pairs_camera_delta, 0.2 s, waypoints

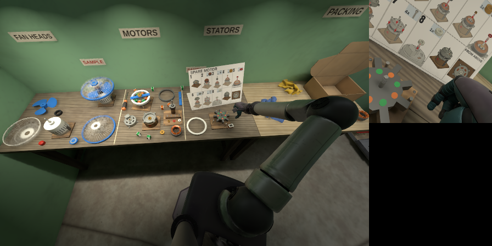R 360 -62 959, -1 53 85, -9 -84 53, 20, tips 15 22 125, 15 72 126, 6 43 74, -10 40 66, -21 39 60. Base. Camera 873, 0 -52 -85

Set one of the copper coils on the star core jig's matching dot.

position x=+1 y=+2 z=-25 rotation rx=-0.7 ry=-11.3 rz=+4.6 grip=+1 thumb thumb_x=+0 thumb_y=-1 thumb_z=+0 index index_x=+0 index_y=+0 index_z=+0 middle middle_x=+0 middle_y=+0 middle_z=+0 ring ring_x=+0 ring_y=+0 ring_z=+0 little little_x=+0 little_y=+0 little_z=+0
